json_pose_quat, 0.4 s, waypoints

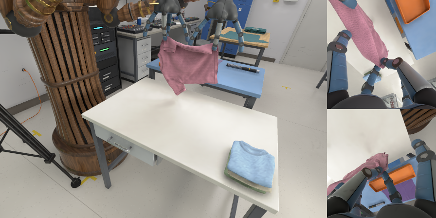R 536 220 1049, 0 0 -100, -34 94 0, 0, tips 0 -8 180, 115 0 177, 0 11 180, -116 0 177. L 798 247 1049, 0 0 -100, -31 95 0, 0, tips 0 9 179, 115 0 177, 0 -10 180, -115 0 177. Base. Camera 1063 -553 1231, -45 69 -57, 81 58 6
{"right": {"position": [0.536, 0.220, 1.049], "rotation": [0.002, -0.175, 0.985, -0.001], "gripper": 0.000, "thumb": [0.000, -0.008, 0.180], "index": [0.115, 0.000, 0.177], "middle": [0.000, 0.011, 0.180], "ring": [-0.116, 0.000, 0.177]}, "left": {"position": [0.798, 0.247, 1.049], "rotation": [0.000, -0.156, 0.988, 0.000], "gripper": 0.000, "thumb": [0.000, 0.009, 0.179], "index": [0.115, 0.000, 0.177], "middle": [0.000, -0.010, 0.180], "ring": [-0.115, 0.000, 0.177]}, "base": [0.000, 0.000, 0.000]}

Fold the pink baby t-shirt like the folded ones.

{"right": {"position": [0.537, 0.205, 1.019], "rotation": [0.001, -0.187, 0.982, -0.001], "thumb": [0.000, 0.021, 0.159], "middle": [0.000, -0.029, 0.148]}, "left": {"position": [0.798, 0.233, 1.019], "thumb": [0.000, -0.018, 0.160], "middle": [0.000, 0.030, 0.148]}}
